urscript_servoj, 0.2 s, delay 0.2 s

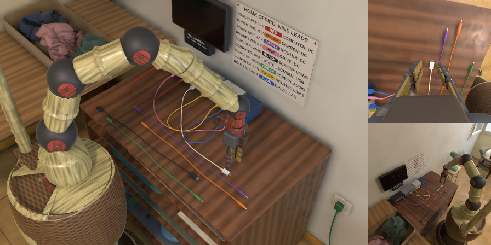R joints 32 20 40 80 1 41 46, 531 -314 782, 0 1 -100, -98 -19 0, 44. Torso joints 131. Base. Camera -301 -990 2063, 46 53 -71, 73 -68 -2
servoj([0.5660, 0.3414, 0.6997, 1.3930, 0.0132, 0.7111, 0.8030])
rq_move(170)
set_torso([0.131])
set_base([0.000, 0.000, 0.0000])

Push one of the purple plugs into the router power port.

servoj([0.7002, 0.4114, 0.6937, 1.3401, 0.0019, 0.6993, 0.8654])
set_base([0.000, 0.000, 0.0001])
